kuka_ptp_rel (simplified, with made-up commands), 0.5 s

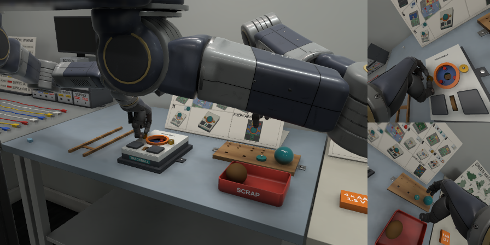R joints 77 81 -79 117 64 -74 38, 458 -294 153, 0 0 -100, 100 0 0, 63, tips 15 8 124, 24 85 125, 7 86 126, -10 40 66, -21 40 59. L joints 23 67 -94 113 31 -102 99, 423 46 49, 0 -1 -100, -97 -25 1, 5, tips 17 -32 106, 18 -61 107, 7 -44 68, -10 -41 61, -22 -40 55. Torso joints 519. Base. Camera -270 -466 382, 83 45 -32, 47 -88 0

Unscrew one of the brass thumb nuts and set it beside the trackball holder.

R: PTP_REL {A1 0.19, A2 -0.03, A3 0.04, A4 0.09, A5 0.07, A6 0.04, A7 -0.11}
L: PTP_REL {A1 17.93, A2 8.85, A3 -6.61, A4 4.56, A5 10.84, A6 38.15, A7 -41.35}
L: GRIP(10.8)
L: SET_thumb({thumb_x 0.0, thumb_y 2.9, thumb_z -0.2})
L: SET_index({index_x 0.1, index_y -3.2, index_z -0.1})
